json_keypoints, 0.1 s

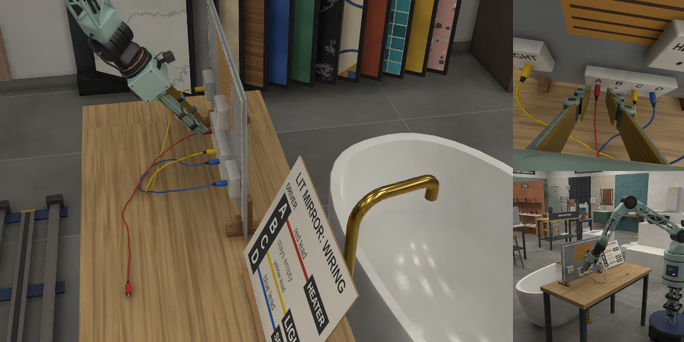R 709 -672 910, 0 -60 -80, -100 0 0, 36. Camera -876 -524 1951, 78 -16 -61, -19 -98 1
{"arm": {"points": [708.5, -600.8, 1006.7, 736.5, -672.5, 910.5, 680.9, -672.3, 910.3]}}

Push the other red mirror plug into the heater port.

{"arm": {"points": [689.2, -565.6, 1026.8, 710.7, -638.2, 929.7, 655.2, -634.0, 930.2]}}
